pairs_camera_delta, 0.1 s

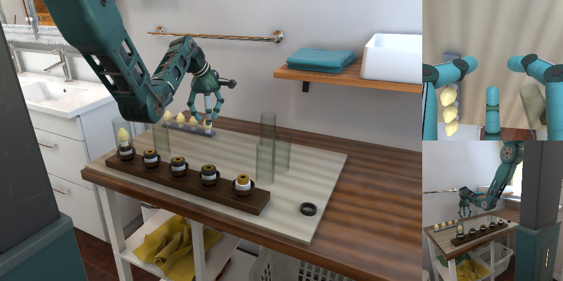R -13 -77 1075, 5 90 44, -79 30 -53, 43, tips 0 -30 153, 26 15 152, -26 15 152. Base. Camera 528, -4 -90 -44

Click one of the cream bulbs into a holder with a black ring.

position x=-1 y=-16 z=+34 rotation rx=-0.1 ry=-8.3 rz=-3.6 grip=-1 index index_x=+0 index_y=+0 index_z=+0 middle middle_x=+0 middle_y=+0 middle_z=+0 | base forward=+0 left=+0 turn_left=+0.0
